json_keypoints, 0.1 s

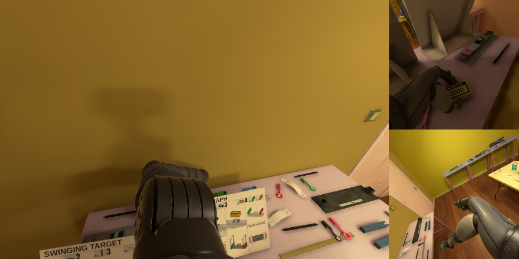R 498 -334 587, 40 76 -50, 86 -51 -8, 96, tips 15 -12 123, 21 106 124, 4 106 125, -13 107 122, -28 104 102. L 84 578 23, -41 24 -88, 50 87 0, 37, tips 15 -19 124, 23 -71 126, 6 -71 125, -10 -40 66, -21 -39 60. Base. Head 77 32. Camera 70 88 807, 19 83 -52, 98 -22 0
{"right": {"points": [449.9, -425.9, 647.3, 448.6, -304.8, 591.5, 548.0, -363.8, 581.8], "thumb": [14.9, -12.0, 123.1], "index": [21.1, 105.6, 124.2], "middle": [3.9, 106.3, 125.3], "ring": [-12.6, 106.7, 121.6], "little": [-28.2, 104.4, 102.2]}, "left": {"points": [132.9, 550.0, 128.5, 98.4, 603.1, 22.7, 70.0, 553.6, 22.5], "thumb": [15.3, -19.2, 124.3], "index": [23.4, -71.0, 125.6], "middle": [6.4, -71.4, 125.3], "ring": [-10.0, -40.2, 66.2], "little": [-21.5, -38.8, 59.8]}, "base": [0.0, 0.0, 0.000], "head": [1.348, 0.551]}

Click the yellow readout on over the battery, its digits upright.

{"right": {"points": [450.0, -426.1, 647.2, 448.7, -305.0, 591.5, 548.1, -364.0, 581.8]}, "left": {"points": [132.7, 549.9, 128.8, 93.6, 594.9, 22.9, 74.5, 561.6, 22.8], "thumb": [18.3, -52.7, 114.2], "index": [21.9, -55.8, 121.5], "middle": [5.8, -57.1, 120.2], "ring": [-10.0, -40.2, 63.7], "little": [-20.4, -38.8, 56.8]}}
